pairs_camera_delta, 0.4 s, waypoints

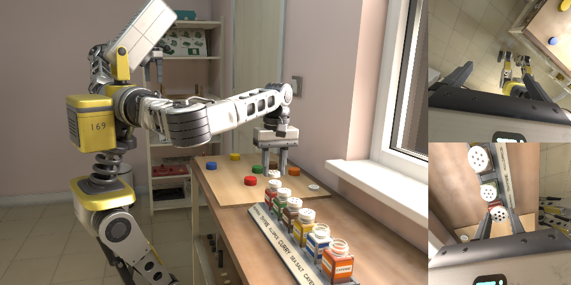R 164 78 895, 0 97 26, -98 5 -19, 35. L -266 -278 1431, 0 97 25, 58 20 -79, 110. Base. Camera 452, 0 -97 -25

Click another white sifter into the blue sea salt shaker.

R: position x=+27 y=+10 z=-95 rotation rx=+0.0 ry=-0.5 rz=-0.2 grip=-10 | L: position x=+0 y=+0 z=+0 | base forward=+0 left=+0 turn_left=+0.0
